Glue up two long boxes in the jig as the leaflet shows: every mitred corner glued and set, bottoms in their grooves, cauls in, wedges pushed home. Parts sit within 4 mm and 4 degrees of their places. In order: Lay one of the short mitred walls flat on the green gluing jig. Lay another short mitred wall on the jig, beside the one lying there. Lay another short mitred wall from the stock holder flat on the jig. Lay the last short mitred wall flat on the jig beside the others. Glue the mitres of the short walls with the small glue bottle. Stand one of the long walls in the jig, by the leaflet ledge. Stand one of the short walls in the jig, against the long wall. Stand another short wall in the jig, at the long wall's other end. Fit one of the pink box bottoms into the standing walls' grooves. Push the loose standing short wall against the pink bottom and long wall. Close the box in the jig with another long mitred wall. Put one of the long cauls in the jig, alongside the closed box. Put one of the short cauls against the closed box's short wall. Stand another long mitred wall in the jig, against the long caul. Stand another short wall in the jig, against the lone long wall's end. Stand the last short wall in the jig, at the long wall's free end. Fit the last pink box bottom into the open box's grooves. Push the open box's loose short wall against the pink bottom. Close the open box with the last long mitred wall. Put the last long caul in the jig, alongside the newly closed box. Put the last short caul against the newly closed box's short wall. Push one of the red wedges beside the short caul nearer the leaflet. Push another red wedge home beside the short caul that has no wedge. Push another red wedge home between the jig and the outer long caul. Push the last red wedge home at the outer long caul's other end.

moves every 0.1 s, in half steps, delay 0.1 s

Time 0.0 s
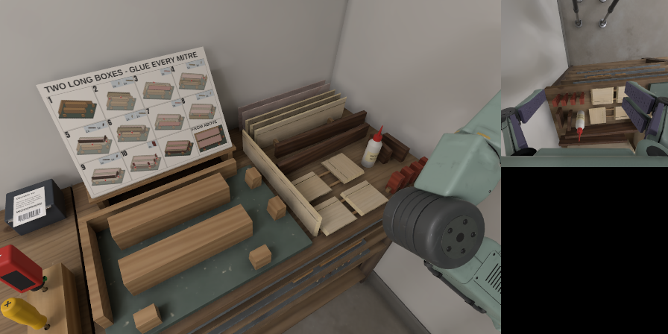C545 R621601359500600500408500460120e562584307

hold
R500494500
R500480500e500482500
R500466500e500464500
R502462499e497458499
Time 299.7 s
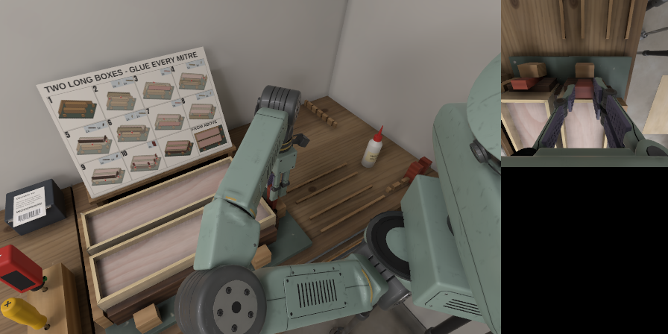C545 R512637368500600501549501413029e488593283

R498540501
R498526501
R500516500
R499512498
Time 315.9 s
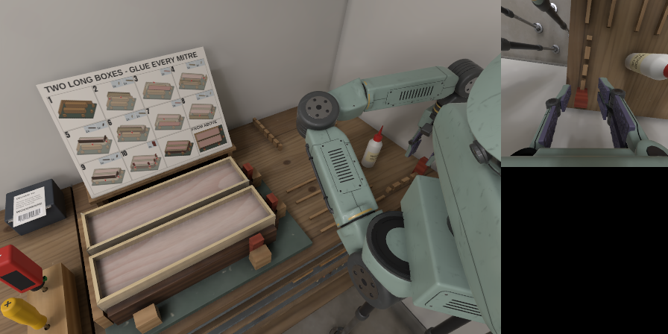C545 R630642407500600498444501583046e545598394

R530504516504510499500
R509502505
hold
hold
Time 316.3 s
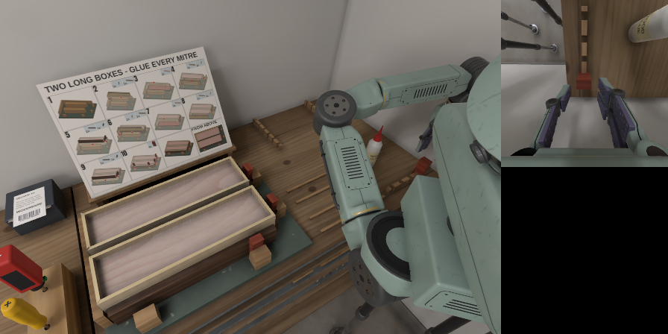C545 R636643411500600500450500587046e549599395

hold
hold
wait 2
R500518500
R499536498
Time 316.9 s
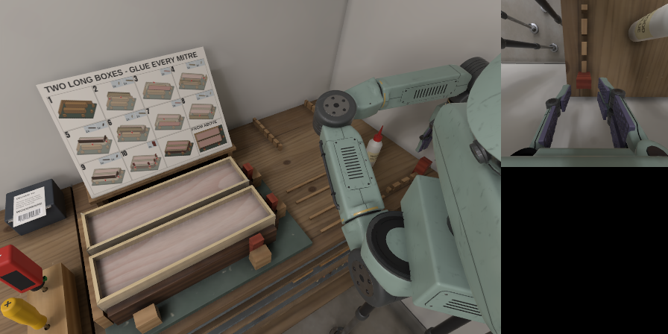C545 R636644411500600500450500587046e549599395

R499544498
R502534499
R500520500
R500510500
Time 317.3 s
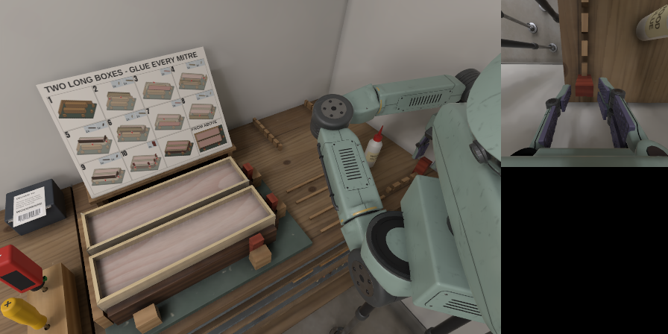C545 R636651410500600500450500587046e548602396

hold
hold
R500500500500500500469
hold
hold
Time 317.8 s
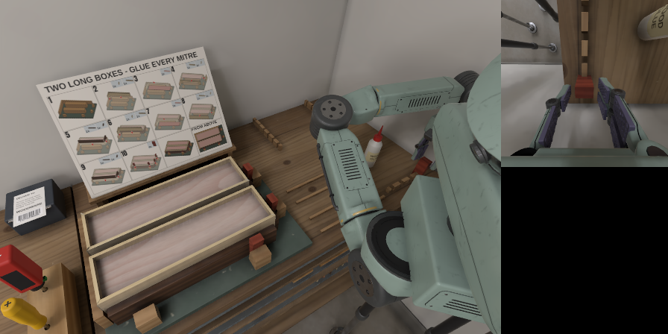C545 R636651411500600500450500587045e548603396

hold
hold
hold
hold
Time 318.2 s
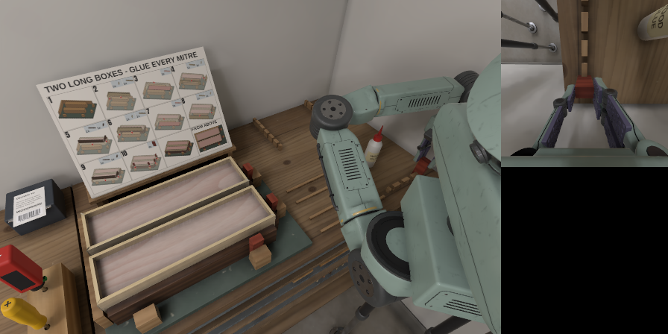C545 R636651411500600500450500587029e548603396

hold
hold
hold
R497460499
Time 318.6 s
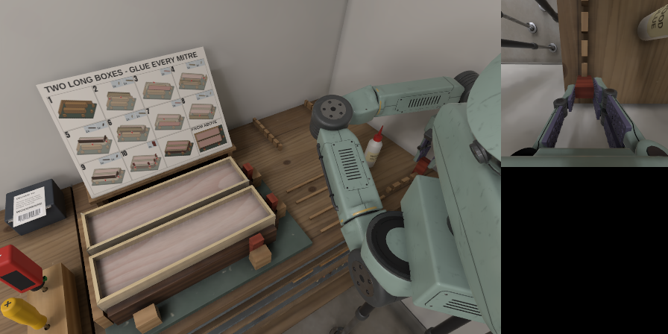C545 R636651411500600500450500587029e548603396

R491420495500494500500
R472400483500480500500
R450410471500464500500
R423438457500448500500e428448455
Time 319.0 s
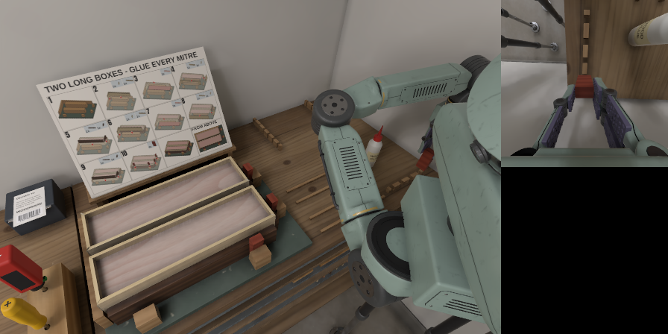C545 R632636408500600500442500582029e544594391

R408466448498438501500e412474457
R400482443498430501500e404496459
R395490441496428501500e400498449
R395492441496426501500
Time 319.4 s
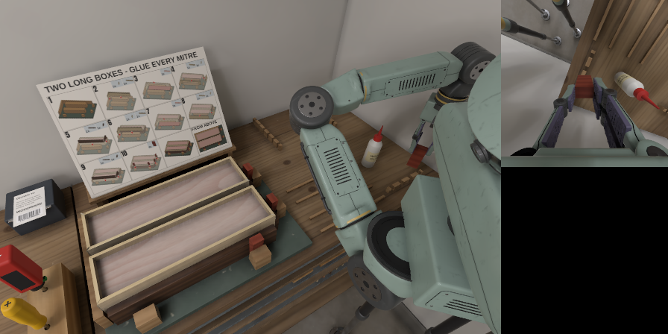C545 R614629398501600501413500549029e524590382

R395492441498426501500
R395494443498428501500
R397494442498428501500
R397494440496428501500
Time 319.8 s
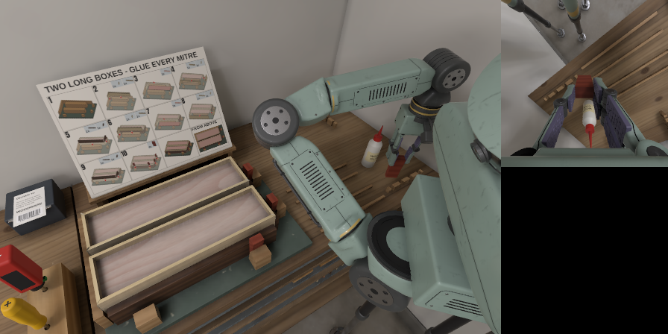C545 R592627386501600501400501500029e504587363

R397494442496428501500
R395494443498428501500
R397492442498428501500
R397492440498428501500
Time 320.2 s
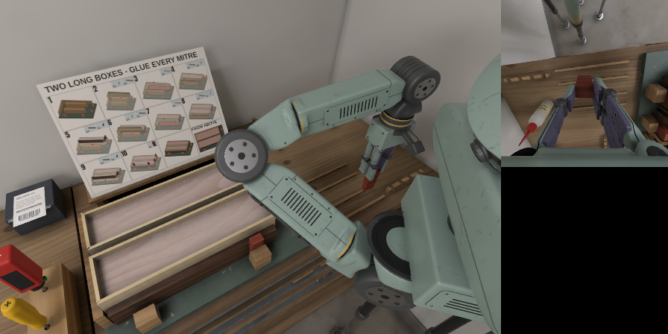C545 R571626374501600501413501451029e488589337

R397494442496428501500
R397494442498428501500e478514337
R397494442498428501500e494514332
R397492442498428501500e504524343
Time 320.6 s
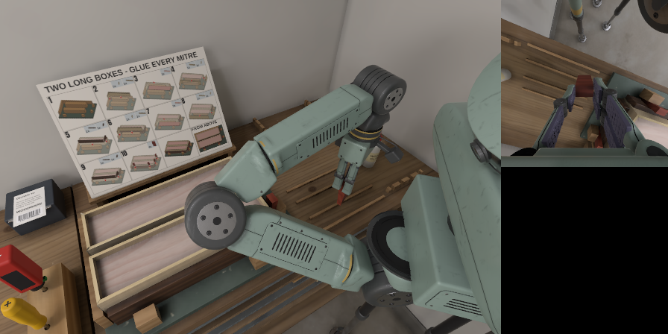C545 R551624362501600501447501415029e483593305

R397494442498428501500e516530356
R397494442499428503500e537518354
R397492442499428503500e565498343
R395492441498428501500e578492359
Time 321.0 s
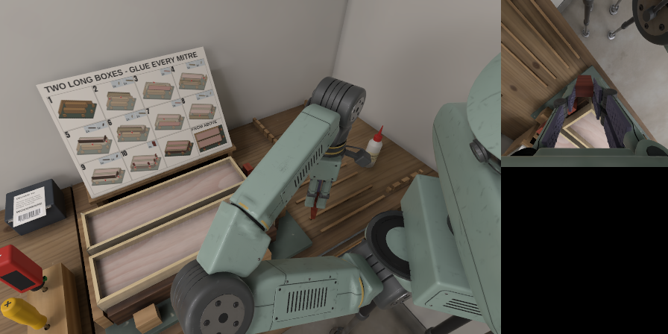C545 R530623350500600500495500400029e490597274

R395494443498428501500e589484377
R393496441499426503500e585486400
R397496442499428503500e569494425
R397496442501428502500e557500443
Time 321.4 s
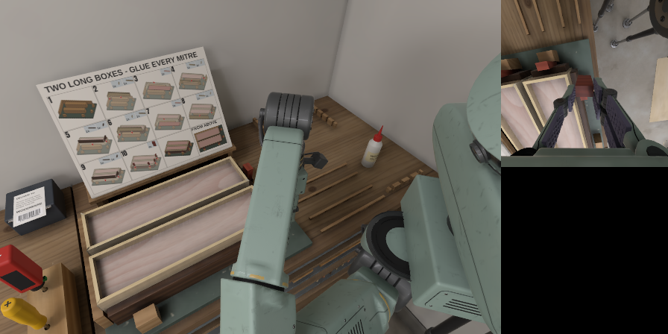C545 R509622338501600500545500411029e505595254

R395498441501428502500
R395498441499428503500
R395500443499428503500
R397500442499428503500
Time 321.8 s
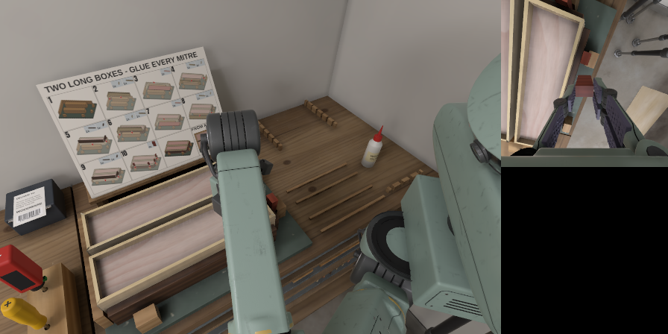C545 R485621325501600500586500450029e514595247

R397502442499428503500
R394504439499426503500
R395508441499428503500
R395512441499428503500
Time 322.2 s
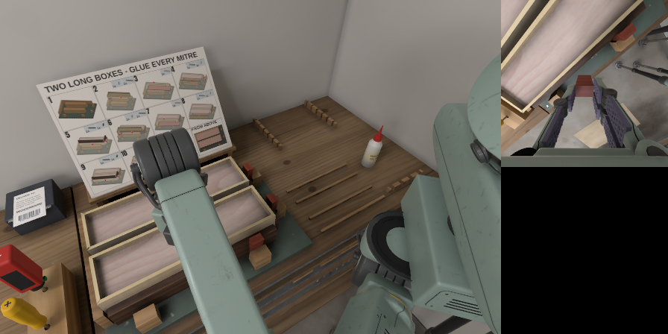C545 R467622314501600500600499492029e516592246

R398518444499430503500e481502512
R404532448499436503500
R417544453499444503500
R445538470499464503500
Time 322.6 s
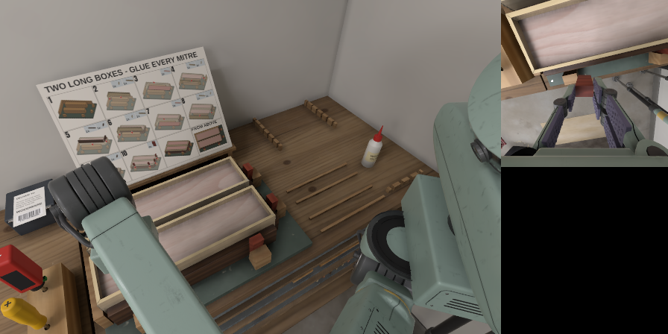C545 R447626303501600500592499538029e512593248

R473520487499482503500
hold
R497502499500498500500
hold
